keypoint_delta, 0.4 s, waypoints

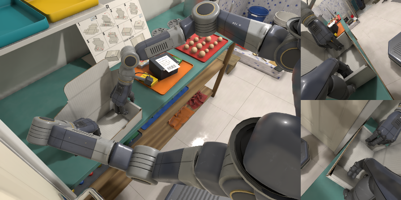R -82 668 528, 19 95 25, -58 31 -75, 34, tips 15 24 123, 23 73 125, 7 73 124, -10 41 62, -21 40 56. L -212 682 366, -2 100 0, -60 -1 -80, 4, tips 15 -37 124, 24 -56 124, 5 -56 123, -11 -44 56, -22 -42 51. Base. Camera 1544, 1 76 65, 100 -2 0

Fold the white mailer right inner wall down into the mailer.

R490512489517480522526491533t500502500i500500500m500499500r500500500l500500500 L499507500506501503500501496t503475489i498510496m500512493r500501500l500500500 B500500500
